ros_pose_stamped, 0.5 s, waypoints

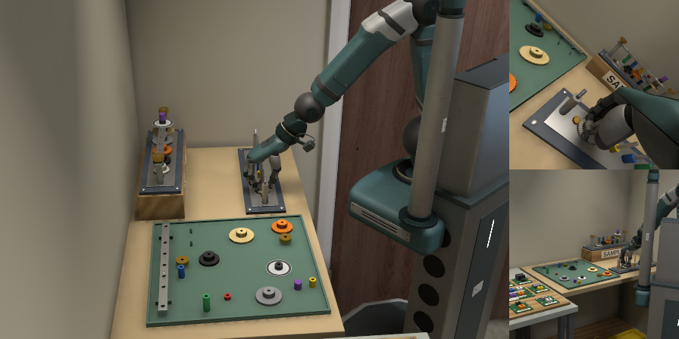R 306 327 833, 0 0 -100, 63 77 0, 17, tips 15 30 124, 24 61 125, 7 63 125. Base. Camera -689 1231 1641, 65 -57 -49, -66 -75 0
pose: {position: {x: 0.3064, y: 0.3268, z: 0.8327}, orientation: {x: -0.337, y: -0.942, z: 0.000, w: 0.001}}
gripper: {position: 0.0168}
thumb: {thumb_x: 0.0150, thumb_y: 0.0303, thumb_z: 0.1242}
index: {index_x: 0.0243, index_y: 0.0613, index_z: 0.1254}
middle: {middle_x: 0.0066, middle_y: 0.0628, middle_z: 0.1252}
base: {forward: 0.0000, left: 0.0000, turn_left: 0.000}

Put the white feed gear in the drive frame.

pose: {position: {x: 0.3062, y: 0.3267, z: 0.8327}, orientation: {x: -0.337, y: -0.942, z: 0.000, w: 0.001}}
gripper: {position: 0.0339}
thumb: {thumb_x: 0.0148, thumb_y: 0.0219, thumb_z: 0.1244}
index: {index_x: 0.0242, index_y: 0.0716, index_z: 0.1254}
middle: {middle_x: 0.0066, middle_y: 0.0705, middle_z: 0.1252}
